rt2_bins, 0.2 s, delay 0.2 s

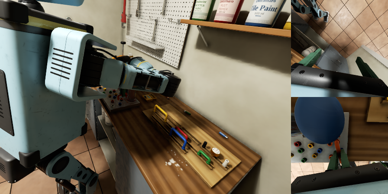R 363 -152 102, 0 0 -100, -34 -94 0, 10. L 253 447 199, 0 -1 -100, 0 100 -1, 110. Base. Camera -287 -562 538, 81 31 -50, 42 -90 12

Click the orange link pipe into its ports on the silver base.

0 129 134 126 127 127 118 254 128 128 128 128 128 128 0 128 128 128
